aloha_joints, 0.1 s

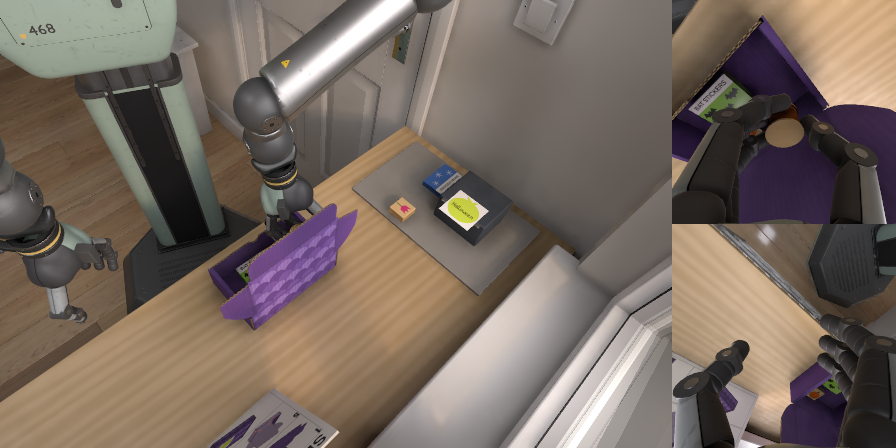R joints 106 26 -113 116 -70 6 19, 445 -97 952, -1 0 -100, -94 35 1, 72, tips 0 -46 145, 23 44 147, 0 44 147, -23 44 147. L joints 103 47 -125 131 -72 -19 61, 405 265 894, 15 15 -98, 34 92 19, 33, tips 0 26 145, 23 -3 144, 0 -25 147, -23 -16 147. Torso joints 766. Base. Camera 855 149 1608, -52 22 -83, 32 95 5
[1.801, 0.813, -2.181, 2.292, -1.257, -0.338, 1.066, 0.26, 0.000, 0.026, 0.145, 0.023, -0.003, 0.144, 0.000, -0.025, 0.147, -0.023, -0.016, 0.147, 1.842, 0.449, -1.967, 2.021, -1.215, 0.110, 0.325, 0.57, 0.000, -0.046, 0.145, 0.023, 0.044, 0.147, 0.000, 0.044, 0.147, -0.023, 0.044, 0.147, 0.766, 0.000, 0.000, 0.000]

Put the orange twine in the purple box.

[1.766, 0.811, -2.190, 2.259, -1.233, -0.367, 1.036, 0.14, 0.000, 0.017, 0.142, 0.023, -0.003, 0.144, 0.000, -0.018, 0.145, -0.023, -0.009, 0.145, 1.842, 0.448, -1.967, 2.018, -1.215, 0.111, 0.324, 0.58, 0.000, -0.047, 0.145, 0.023, 0.045, 0.147, 0.000, 0.045, 0.147, -0.023, 0.044, 0.147, 0.766, 0.000, 0.000, 0.000]
